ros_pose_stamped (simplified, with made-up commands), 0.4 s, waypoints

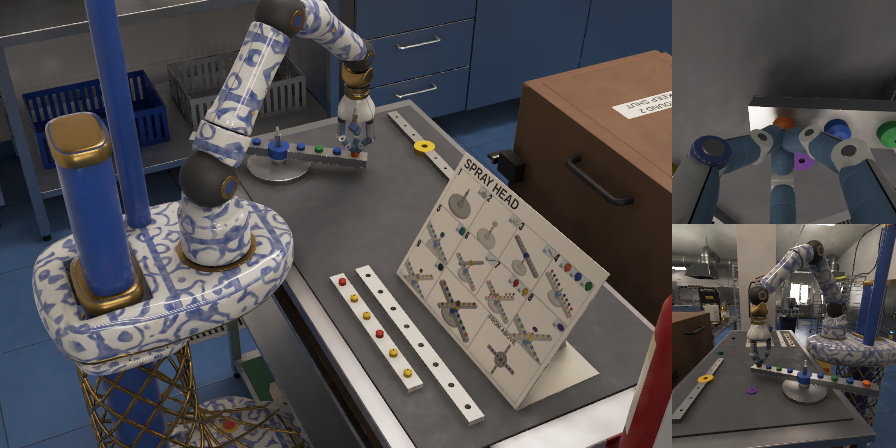R 498 252 85, 1 5 -100, -49 87 4, 0, tips 0 -8 146, 4 4 145, -8 3 146. Base. Camera -294 -1322 1206, 34 72 -61, 90 -43 0
pose: {position: {x: 0.4979, y: 0.2518, z: 0.0853}, orientation: {x: -0.250, y: 0.968, z: 0.023, w: 0.012}}
gripper: {position: 0.0000}
thumb: {thumb_x: 0.0000, thumb_y: -0.0082, thumb_z: 0.1461}
index: {index_x: 0.0045, index_y: 0.0036, index_z: 0.1451}
middle: {middle_x: -0.0077, middle_y: 0.0032, middle_z: 0.1464}
base: {forward: 0.0000, left: 0.0000, turn_left: 0.000}

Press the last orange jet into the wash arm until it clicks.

pose: {position: {x: 0.4988, y: 0.2516, z: 0.0763}, orientation: {x: -0.250, y: 0.968, z: 0.022, w: 0.012}}
thumb: {thumb_x: 0.0000, thumb_y: -0.0049, thumb_z: 0.1447}
index: {index_x: 0.0024, index_y: 0.0016, index_z: 0.1440}
middle: {middle_x: -0.0033, middle_y: 0.0006, middle_z: 0.1444}
base: {forward: 0.0001, left: 0.0001, turn_left: 0.000}
